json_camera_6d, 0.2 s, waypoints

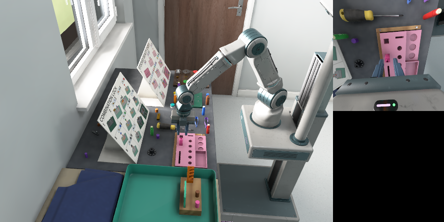R 78 105 1335, -1 80 61, 100 5 -5, 27. Base. Camera 1005, 0 -79 -61
{"arm": {"position": [0.078, 0.105, 1.335], "rotation": [0.075, -0.604, 0.794, 0.997, 0.054, -0.053], "gripper": 0.027}, "base": [0.000, 0.000, 0.000]}

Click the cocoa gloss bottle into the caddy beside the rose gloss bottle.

{"arm": {"position": [0.096, 0.070, 1.358], "rotation": [0.057, -0.607, 0.793, 0.998, 0.036, -0.045], "gripper": 0.027}, "base": [0.000, 0.000, 0.000]}
